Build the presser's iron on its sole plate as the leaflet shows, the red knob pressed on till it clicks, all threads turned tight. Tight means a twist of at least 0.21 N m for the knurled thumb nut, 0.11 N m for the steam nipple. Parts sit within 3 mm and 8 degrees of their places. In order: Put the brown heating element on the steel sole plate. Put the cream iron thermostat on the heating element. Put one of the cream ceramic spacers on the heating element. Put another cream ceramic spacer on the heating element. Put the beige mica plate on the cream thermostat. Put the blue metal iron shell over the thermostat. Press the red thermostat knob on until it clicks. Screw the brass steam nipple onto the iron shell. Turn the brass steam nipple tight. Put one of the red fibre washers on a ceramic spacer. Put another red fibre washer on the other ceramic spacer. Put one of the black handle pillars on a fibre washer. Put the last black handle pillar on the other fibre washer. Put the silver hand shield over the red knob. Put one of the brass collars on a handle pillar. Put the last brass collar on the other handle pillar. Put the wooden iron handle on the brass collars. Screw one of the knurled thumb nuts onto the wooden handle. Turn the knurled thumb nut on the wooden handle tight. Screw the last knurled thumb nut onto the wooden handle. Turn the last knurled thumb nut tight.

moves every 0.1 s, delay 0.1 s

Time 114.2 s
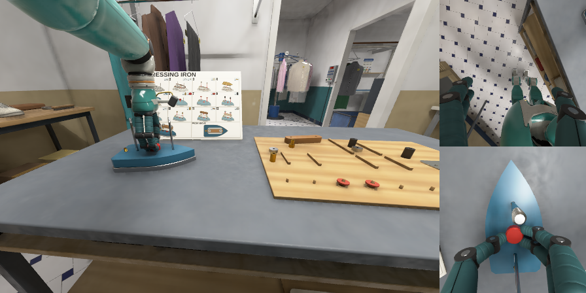C523 R450540344501600498509498400020t500482645i512520646m488518646e468476273 L429478228500600499561500579126t500575645i512426647m488426647e396450169 E448523

hold
R500504500
R500507500
R500510500
R500511500
R500511500
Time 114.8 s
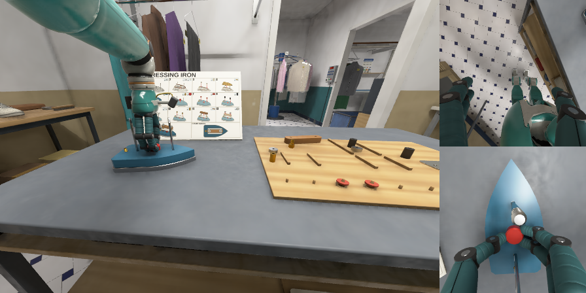C523 R453540349501600499508499400019t500482645i512520645m488517645e470476278 L431477233500600500562500579126t500575645i512426647m488426647e398449174 E448523

Rt500523489i500481494
R500510500
hold
hold
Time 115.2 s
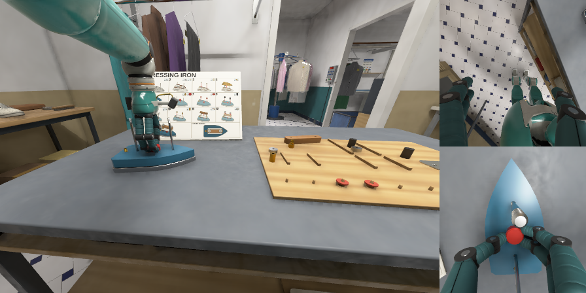C523 R453540349501600499508499400019t500483644i512521646m488518645e470476278 L430477233500600499562500579126t500575645i512426647m488426647e397449174 E448523

R500507500
R500504500
R500501500
R500499500t500517493i500485496m500487496
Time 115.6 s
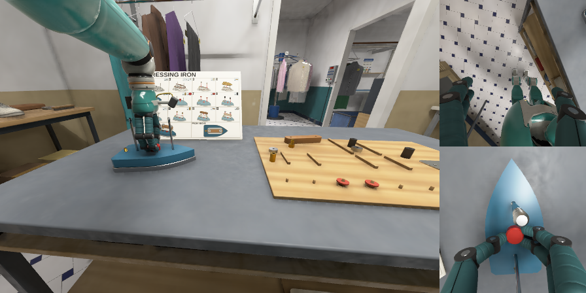C523 R453540349501600498508498400019t500483644i512521646m488518646e470476278 L430477233500600499562500579126t500575645i512426647m488426647e398449174 E448523

R500498500t500506498i500495499m500495499
Rt500499500i500501500m500501500
Rt500498500i500502500m500501500
Rt500497499i500503499m500502499
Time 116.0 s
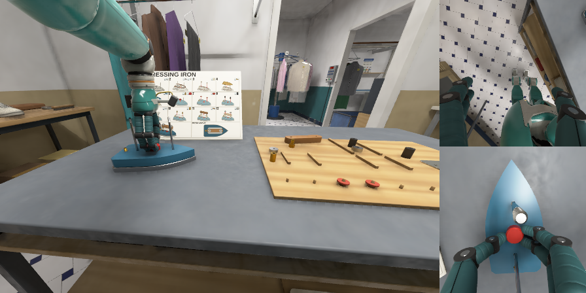C523 R450540344501600498509498400024t500480645i512523647m488520646e468476273 L429478228500600500561500579126t500575645i512426647m488426647e396449169 E448523

Rt500497499i500503499m500503499
Rt500498500
Ri500501500
Rt500497501i500500501m500502501
Rt500497501m500502501
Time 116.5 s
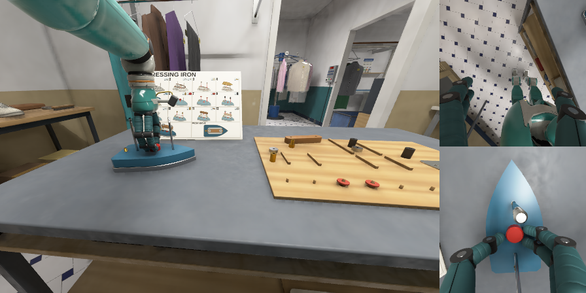C523 R450540345501600498509498400031t500477645i512525646m488524646e468476273 L429478228500600500561500579126t500575645i512426647m488426647e396449169 E448523

Rt500497501
Rm500501500
Rt500498500m500501500
R500500500
R501493500
R502484500t500504500i500496500m500496500
R505471500500499500500t500503499i500497499m500498499
